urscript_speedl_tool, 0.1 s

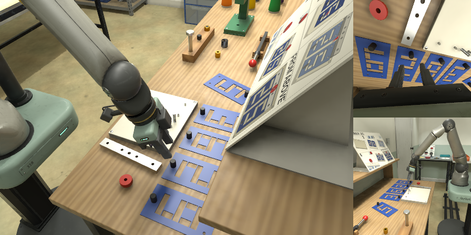R -56 516 427, 32 95 2, 5 -4 100, 35. Base. Camera 600, -4 70 72, 100 6 0

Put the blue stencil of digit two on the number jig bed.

speedl(in_tool([0.004, -0.005, 0.021, 0.01, -0.05, -0.32]), a=5)
rq_move(174)
set_base([0.000, 0.000, 0.00])
